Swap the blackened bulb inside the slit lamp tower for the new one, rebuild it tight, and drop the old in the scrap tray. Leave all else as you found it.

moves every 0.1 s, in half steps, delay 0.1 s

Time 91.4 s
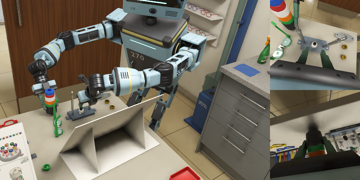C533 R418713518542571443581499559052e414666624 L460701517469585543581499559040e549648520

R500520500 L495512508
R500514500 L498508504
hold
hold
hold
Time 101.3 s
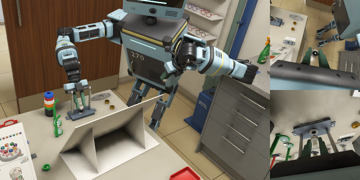C533 R456710522532585458580500560024e415658619 L555664539469585543581500559023e646637526

hold
hold
R500500500
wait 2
R500502500
R502506500
R502510500
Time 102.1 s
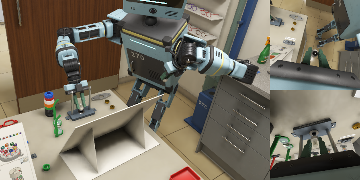C533 R456711522532585457580500560024e415659619 L555664539469585543581500559023e646637526

R502512500
R500512500
R500512500
R500512500
R500512500
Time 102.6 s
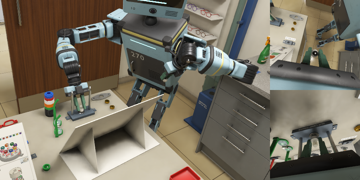C533 R456714522532585457580500560024e416660619 L555664539469585543581500559023e646637526

R500510500
hold
hold
R500502500500502500516
hold
hold
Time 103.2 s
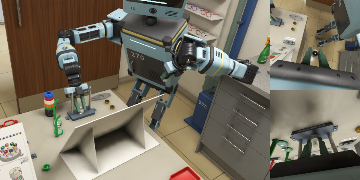C533 R456715522531585457581500559028e416661619 L555664539469585543581500559023e646637526

hold
R498490504
R491468513
R479452528
R467454545
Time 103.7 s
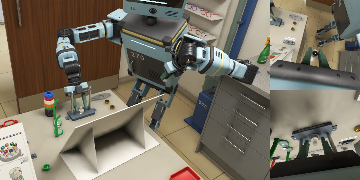C533 R455711524531585457581500559040e413658623 L555664539469585543581500559023e646637526

R452458559496498496518
R433460568487498489500 L500500500
R414466560480500484500
R398472536478500482500
R389480507479500486500e494510542
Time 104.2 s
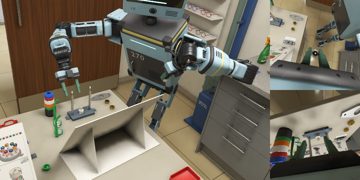C533 R437700539538577448581500559058e406659646 L555663539469585543581500559023e646637526

R386490476489500493500
R400502454496500498500
R431520443
R463534448500500500500
R492536459
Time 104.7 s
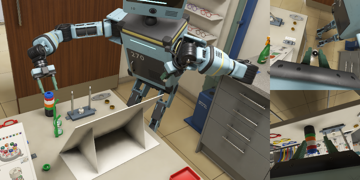C533 R412701530542570443581500559058e409662635 L555664539469585543581500559023e646637526

R507528473
R508516485
R505506494
hold
hold
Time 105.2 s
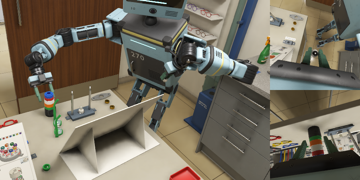C533 R412706525542571443581500559058e411664631 L555664539469585543581500559023e646637526

hold
R505512490
R512524481
R519534474
R519534472
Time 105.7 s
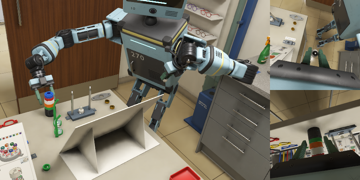C533 R414710522542571443581500559058e412665629 L555664539469585543581500559023e646637526

R514530477
R510522483
R505512490
R503504494
R500502498
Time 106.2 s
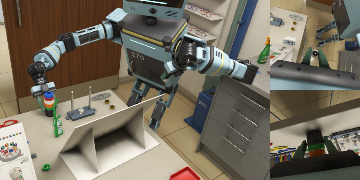C533 R417716518542571443581500559058e415668623 L555664539469585543581500559023e646637526

hold
R500500502500500500478
hold
R500500500
hold
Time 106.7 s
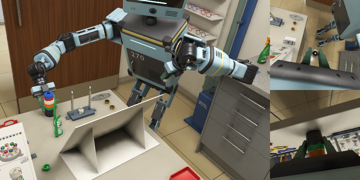C533 R417716518542571443581500559052e415669623 L555664539469585543581500559023e646637526

R500496500
R500480500
R500458500
R500442500
R500440500
R500448500
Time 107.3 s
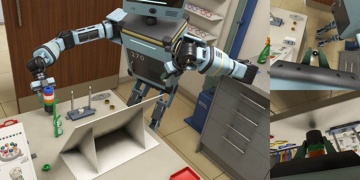C533 R417707518542571443581500559052e414665624 L555664539469585543581500559023e646637526

R500462500
R500478500
R500490500
hold
hold
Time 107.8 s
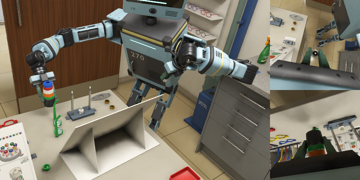C533 R417700517542571443581500559052e413661624 L555664539469585543581500559023e646637526

hold
R519498512
R538498526e482492534
R550498537
R556498540
R562500543
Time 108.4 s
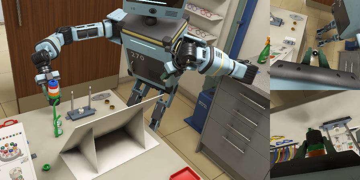C533 R424700522541571443581500559052e410660631 L555664539469585543581500559023e646638526

R562500541
R560498540
R558500540502498500500
R547498533
R534498522
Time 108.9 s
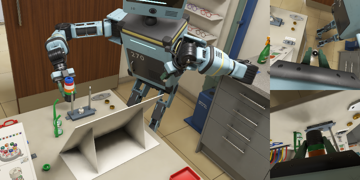C533 R440700533542571443581500559052e407659642 L555664539469585543581500559023e646638526

R519498512
hold
hold
hold
R514498481
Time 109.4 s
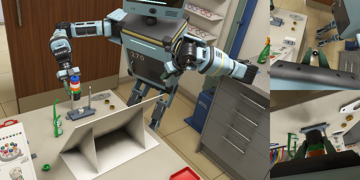C533 R445700536542571444580500560052e407659644 L555664539469585543581500559023e646638526

R528498465
R535498451
R536500447
R533508455e515498451
R525516468
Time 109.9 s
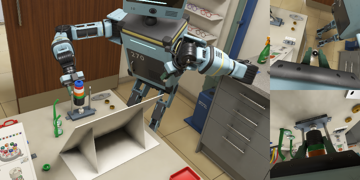C533 R453701525542571444580500560052e409660633 L555664539469585543581500559023e646637526

R514524483
R505528494
R498520500
R500510502
R500504502
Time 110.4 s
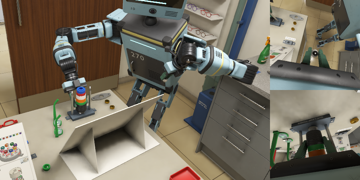C533 R456707522542571443580500560052e412662628 L555664539469585543581500559023e646638526

hold
R500500500
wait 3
R500500502
R500504502
R498508502498502500500
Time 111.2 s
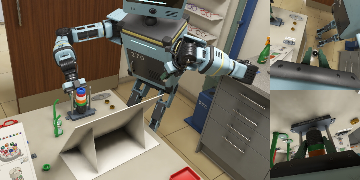C533 R456708522542571444580500560052e412663628 L555664539469585543581500559023e646638526

R498508502
R500508502500500500500
R500508502
R500508500
R500508500
